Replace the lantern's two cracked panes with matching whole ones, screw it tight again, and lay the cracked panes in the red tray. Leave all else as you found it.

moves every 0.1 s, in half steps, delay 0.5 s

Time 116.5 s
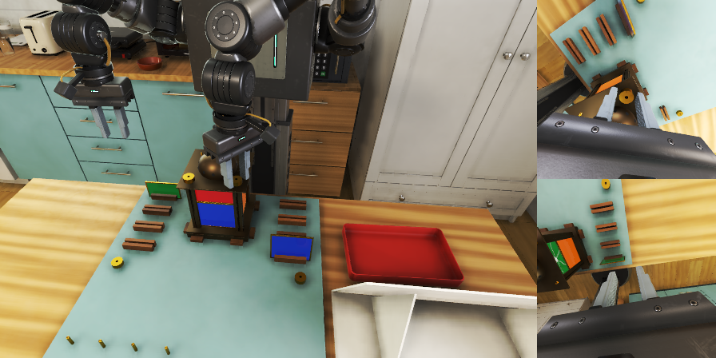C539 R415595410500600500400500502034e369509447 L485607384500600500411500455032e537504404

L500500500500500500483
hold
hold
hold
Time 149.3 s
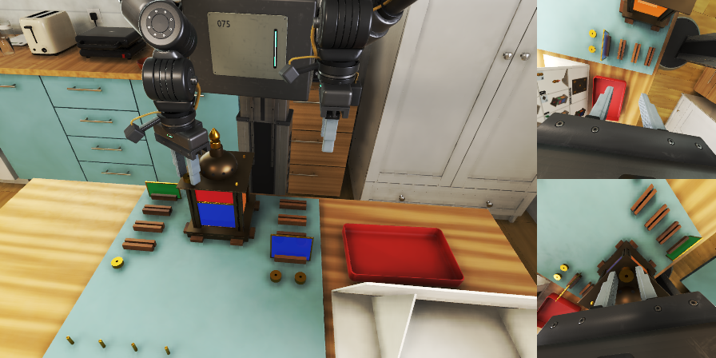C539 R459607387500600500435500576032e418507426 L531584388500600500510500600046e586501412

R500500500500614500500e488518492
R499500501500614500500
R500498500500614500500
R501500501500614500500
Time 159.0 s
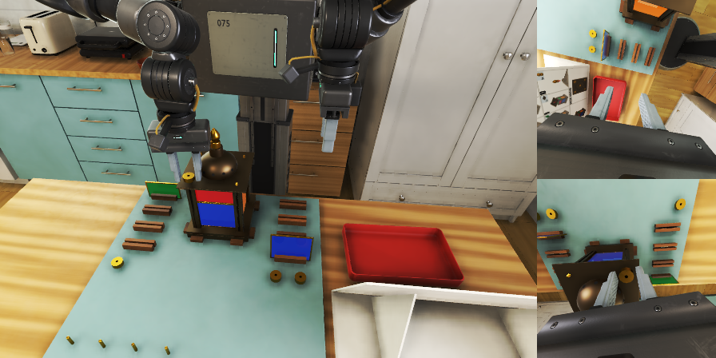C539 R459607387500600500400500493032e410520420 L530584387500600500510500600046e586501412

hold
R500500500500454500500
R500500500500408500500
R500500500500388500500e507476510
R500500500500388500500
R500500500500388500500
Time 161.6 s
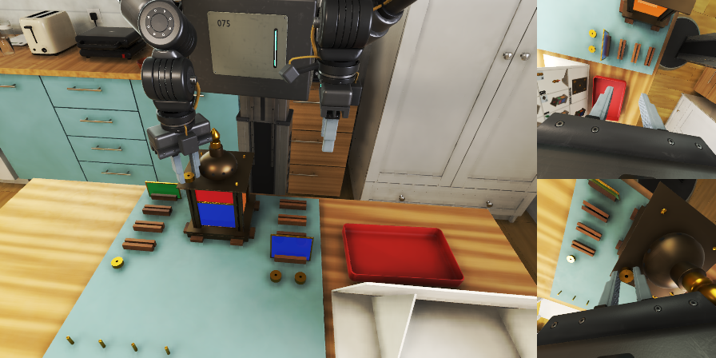C539 R459607387500600500566500575024e419505426 L531584388500600500510500600046e586501412

R500500500500386500500
R500500500500386500500
R500500500500394500514
R500500500500432500508
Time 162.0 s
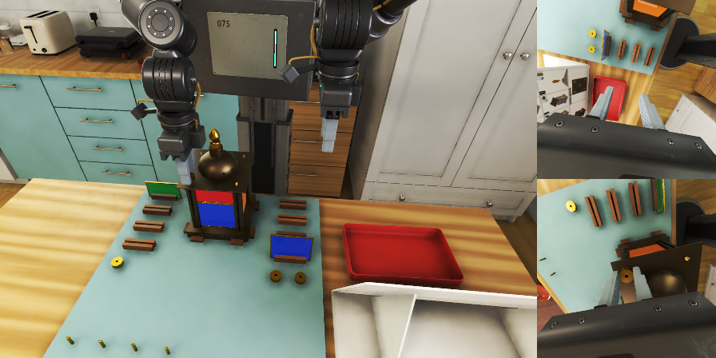C539 R459607387500600500490500600024e419505426 L531584388500600500510500600046e586501412

R500500500500474500500
hold
hold
hold
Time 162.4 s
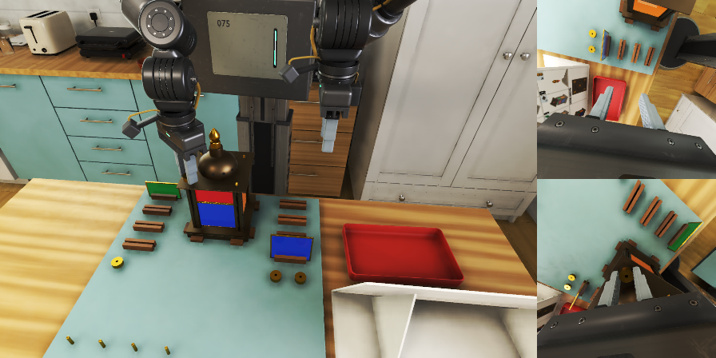C539 R459607387500600500420500561024e421503428 L531584388500600500510500600046e586501412

R501498501500506500500
R500498500500542500500
R500500500500582500500
R500502500500600500500
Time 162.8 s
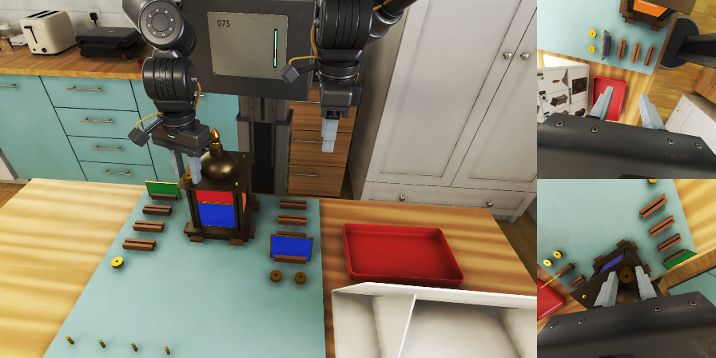C539 R459607387500600500410500543032e421503428 L531584387500600500510500600046e586501412

R500502500500604500500
R500500500500604500500
R499500501500604500500
R499500501500606500500
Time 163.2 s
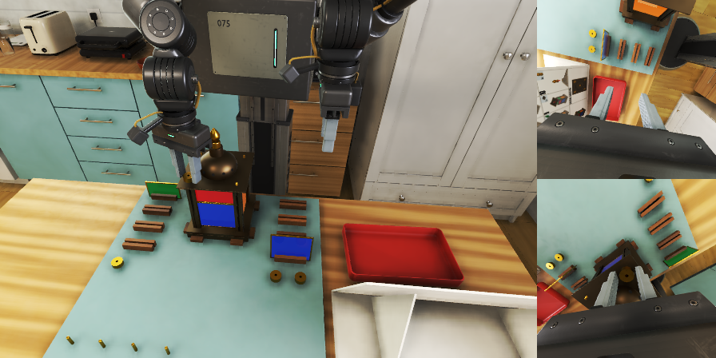C539 R459606387500600500420500560032e420504427 L531584388500600500510500600046e586501412

R500500500500606500500e487516493
R500500500500604500500
R500500500500604500500
R500500500500606500500
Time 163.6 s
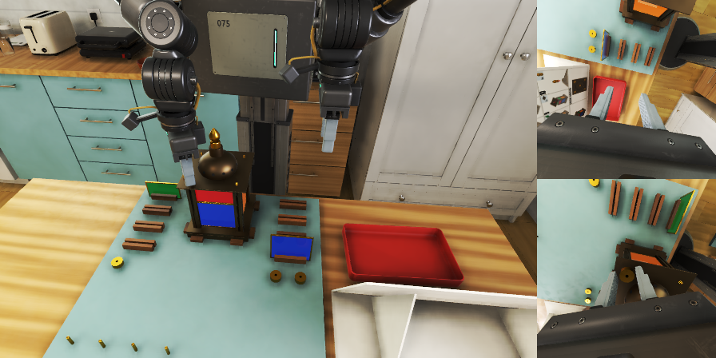C539 R459607387500600500483500598032e416509425 L531584388500600500510500600046e586501412

R500500500499604501500
R499500501499606501500
R500500500500606500500
R501500501500604500500e494516495
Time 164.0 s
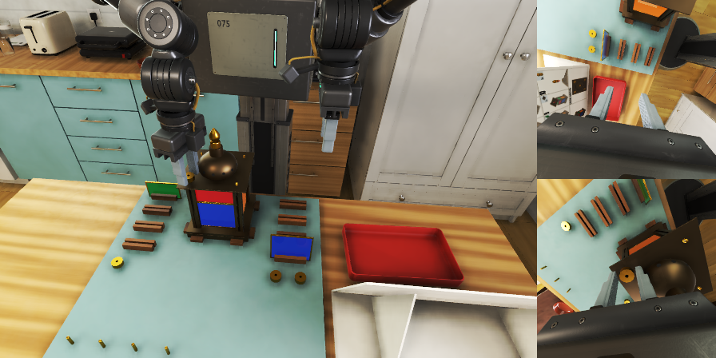C539 R459607387500600500556500583032e413513423 L531584388500600500510500600046e586501412

R501500501500604500500e500506497
R500500500500606500500e503498500
R500500500500604500500
R500500500500604500500e501496501
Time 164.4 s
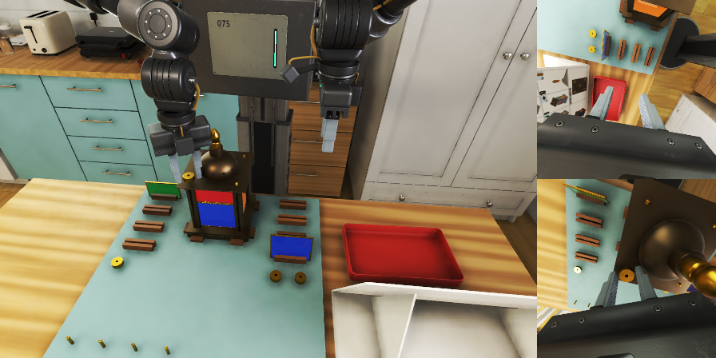C539 R459607387500600500598500521032e411518421 L531584388500600500510500600046e586501412

R500500500500604500500
R499498501500606500500e503492503
R499500501500598500500
R500498500500562500500
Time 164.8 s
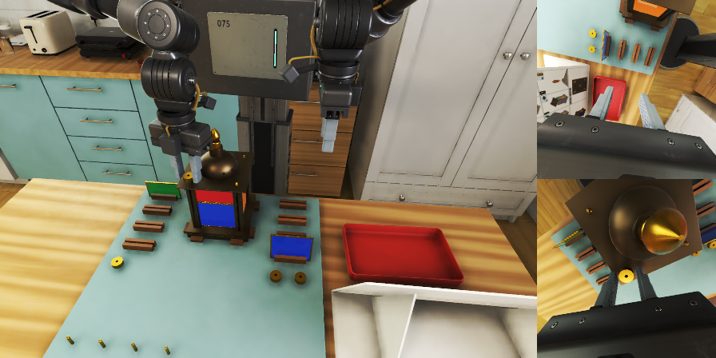C539 R459607387500600500585500448032e410519421 L531584388500600500510500600046e586501412

R500500500500526500500
R500500500
R500500500500500500483
hold
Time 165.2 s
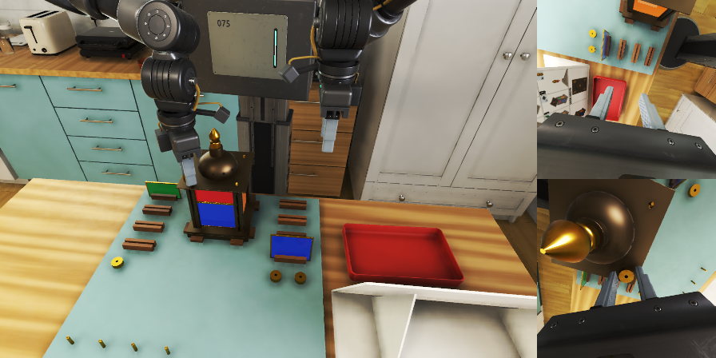C539 R459607387500600500527500404032e410518421 L531584387500600500510500600046e586501412

hold
R500500500
hold
hold
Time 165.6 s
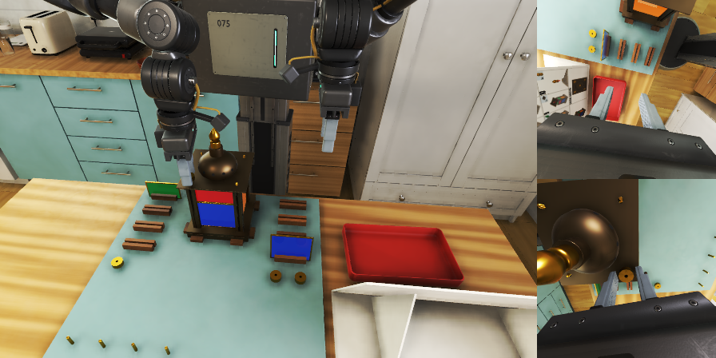C539 R459607387500600500507500400028e410519420 L531584388500600500510500600046e586501412

R500500500500456500500e506484505
R500500500500412500500
R500498500500392500500
R500498500500390500500
R500498500500392500500
R500498500500392500500e516474512
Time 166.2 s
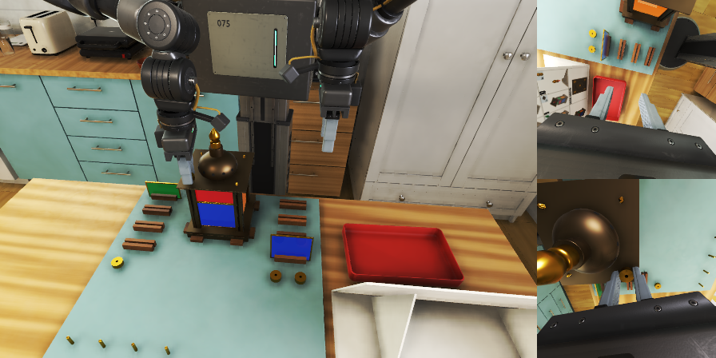C539 R459607387500600500510500401023e411518421 L531584388500600500510500600046e586501412

R500498500500390500500
R500498500500390500500
R500498500500392500500
R500498500499392499500
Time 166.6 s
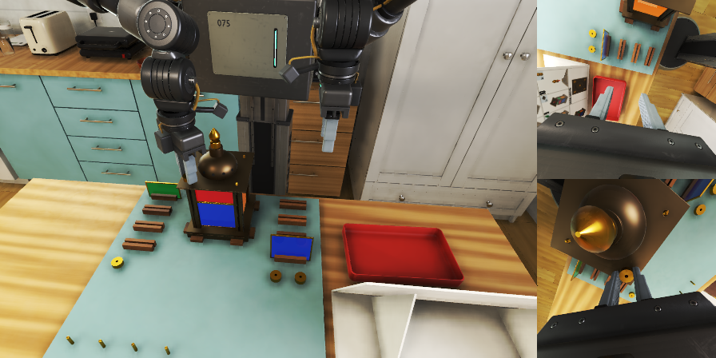C539 R459607387500600500576500435023e413514422 L531584388500600500510500600046e586501412

R500496500499392499500e517472514
R500496500500392500500
R500496500500392500490e510488507
R500496500500390500500
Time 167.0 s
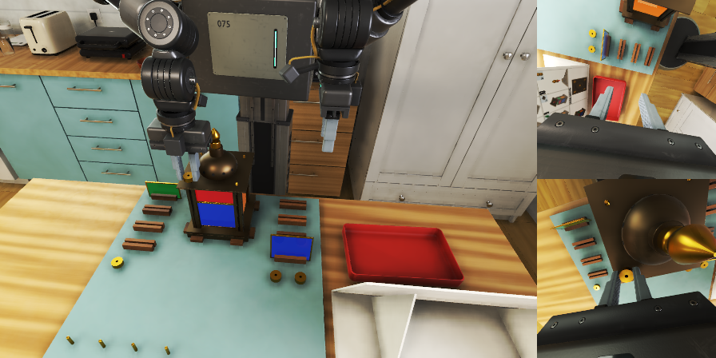C539 R459607387500600501600500509023e416509425 L531584388500600500510500600046e586501412

R500496500500390500500e500498500
R500496500500392500500e497500500
R500498500500392500500e496504499
R500500500500392500500
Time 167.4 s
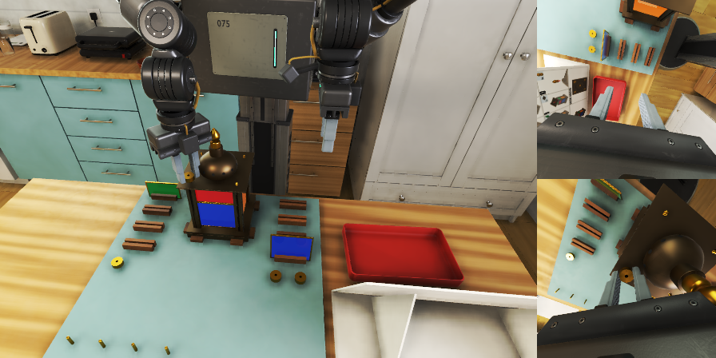C539 R459607387500600500565500576022e419505427 L531584388500600500510500600046e586501412

R500498500500390500500e499500499
R500498500500398500500
R500500500500434500500
R499500501500474500500
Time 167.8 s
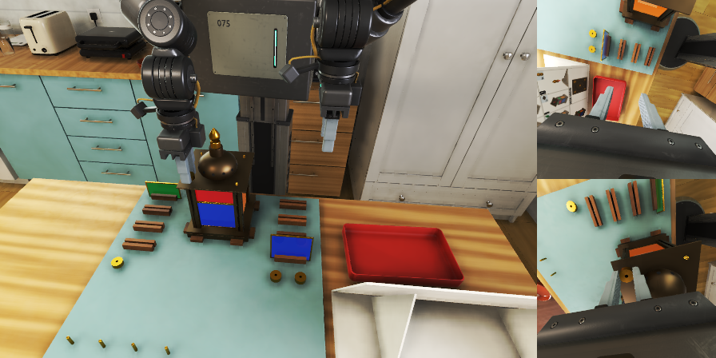C539 R459606387500600500491500600022e419505427 L531584388500600500510500600046e586501412

hold
hold
hold
R500484500
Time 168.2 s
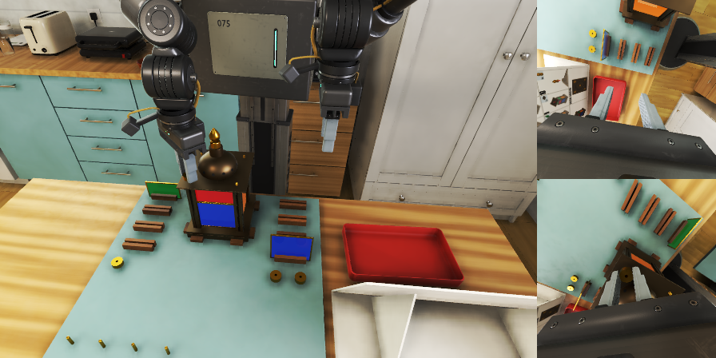C539 R459606387500600500427500568022e419504427 L531584388500600500510500600046e586501412

R496472499500502500500
R480472495500514500500
R462482491500526500500 L497500503
R447494489500534500500 L482500505
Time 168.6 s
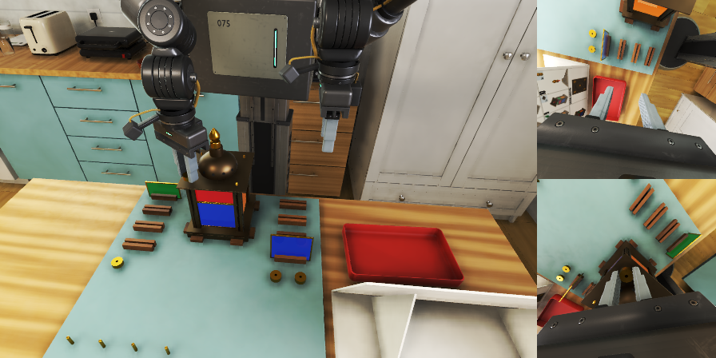C539 R459606387500600500423500564022e419504427 L531584388500600500510500600046e586501412

R440502485500538500500e453516497 L461498507
R437506485500540500500e447524494 L435498513
R437506485500540500500e452522496 L414496518
R443508485500538500500 L402496523
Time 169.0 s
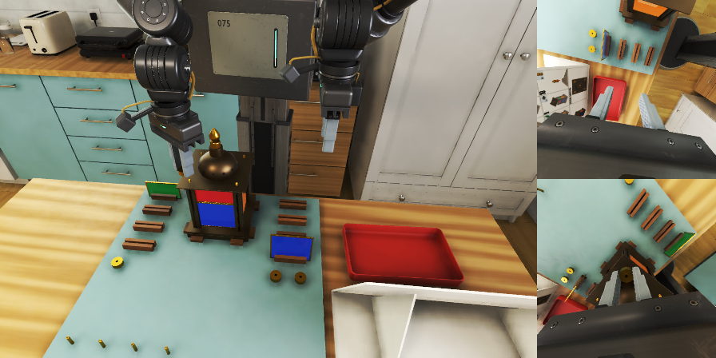C539 R455601386500600500430500571022e416502429 L531584388500600500510500600046e586501412

R447508483500540500500e462524497 L395496527
R454512482499538501500e464534491 L396498526
R460516479499538501500 L396500523
R470520477500538500500 L393504520e401500497
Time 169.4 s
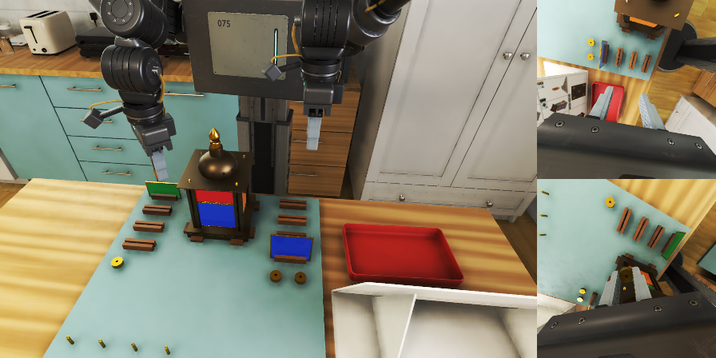C539 R443602383500600500452500588022e406505429 L519584390500600500510500600046e576499409

R477522475500540500500 L393510517e400506502
R484524474500540500500 L406516513e411512501
R491528472500540500500 L422524509e426518499
R499532469499540501500 L449532504
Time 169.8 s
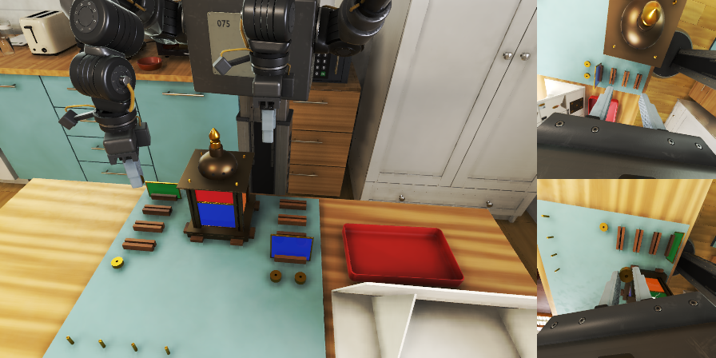C539 R433604379500600500479500598022e399511427 L497583395501600500509500600046e556498407

R506536467499540501500 L473538502
R507536466499538501500 L492538500
R509536467500538500500 L499532499500500503460
R509538470500538500500 L500518500500500500460
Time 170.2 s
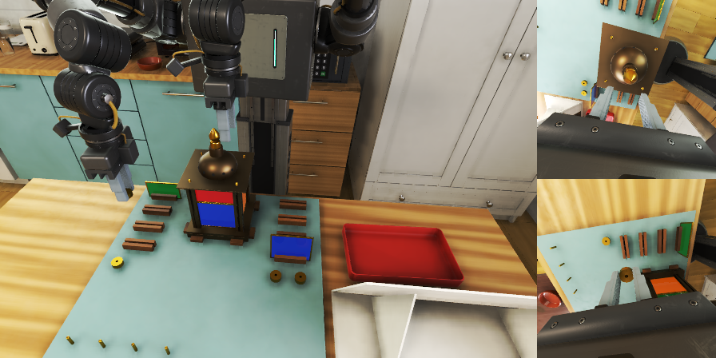C539 R429609373501600500508500600022e398518424 L477587399501600500510500600046e537500407

R508542474500538500500 L501506501500500500460
R505548477499530501500 L500500503500500500467
R504558481499522501500
R505574486 L500500500
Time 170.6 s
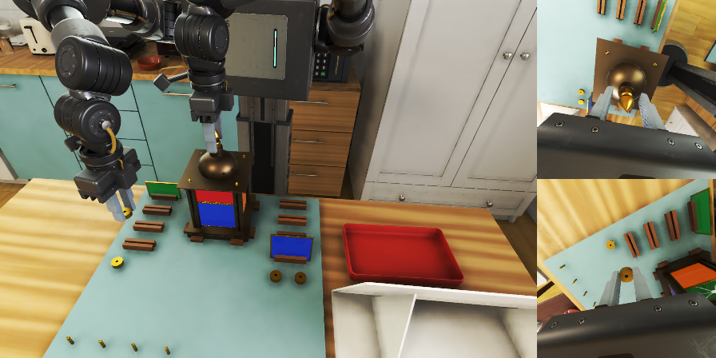C539 R430617366500600500536500593022e403526419 L473594399500600500510500600046e533505405

R503586491499504499500
R501580496
R500564500
R500544500
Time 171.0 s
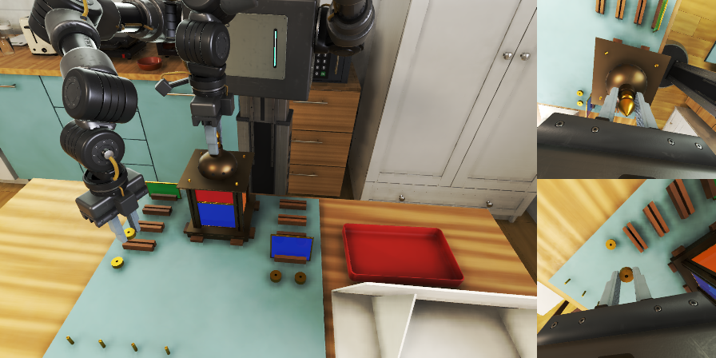C539 R431628361500600500556500583022e408536416 L473595399500600500509500600029e532506404

R500528500500500500515
R500514500500500500512
hold
hold
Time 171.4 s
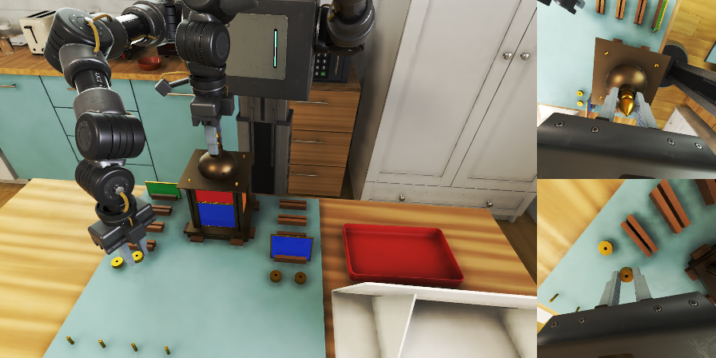C539 R431644360500600500557500582022e410548413 L473595399500600500510500600029e532506404

hold
hold
R500482500 L500488500
R500462500 L501476499
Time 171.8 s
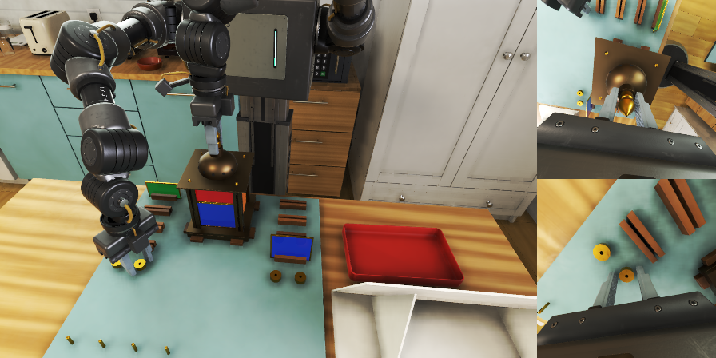C539 R431648360500600500557500582034e411551413 L473595399500600500510500600029e532506404

R500434500 L501464493
R502416504 L502458483
R500408511 L506468450
R501416517500502500500 L512486418e499498501
R499444518501512501500 L514500398e490510496
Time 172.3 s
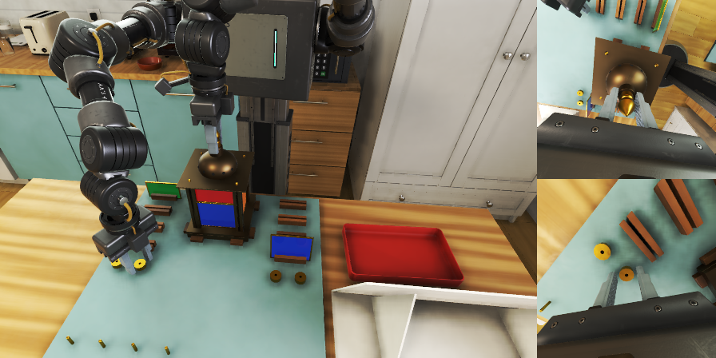C539 R431644360500600500557500582034e410548413 L473593398500600500510500600029e533505405

R499468518501522501503 L514502389e480516495
R499484521501530499500 L515500388e470520497
R499488521501536499495 L514502392e462526497
R498490523500538500500 L511520403e459540491
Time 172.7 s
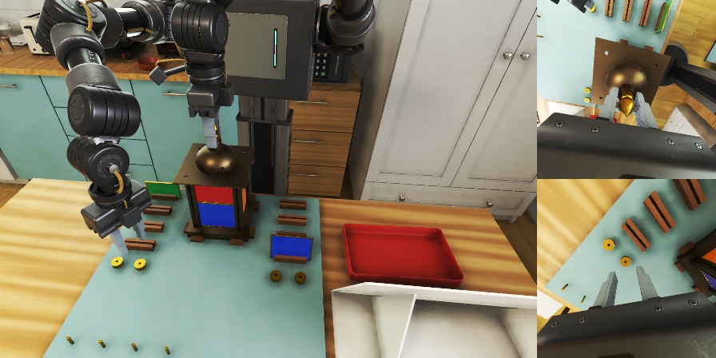C539 R431626362500600499558501582034e407535416 L474587389500600501510499600029e533503406

R499492524500538500500 L510542419497500500500
R501494525500538500504 L507572449
R501496525500538500500 L502596480
R501498528500538500500 L501608499
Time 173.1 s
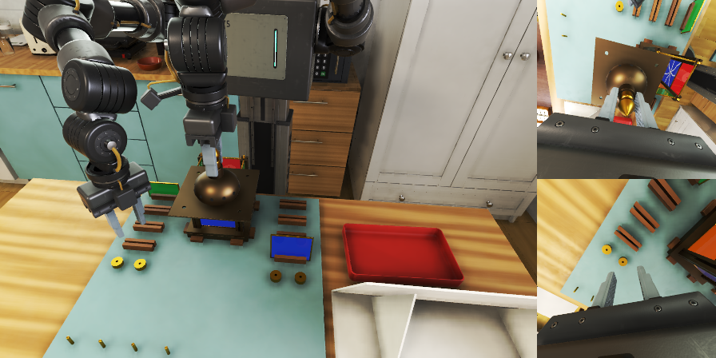C539 R431621367500600500576500566037e402532418 L477589363500600501509499600029e527507405

R499498530500538500490e482494508 L500608506
R499500530500538500500e483490509 L500604506
R498500531500538500500e483490509 L500598503
R499500530501538499500e480496509 L499578501e498562484
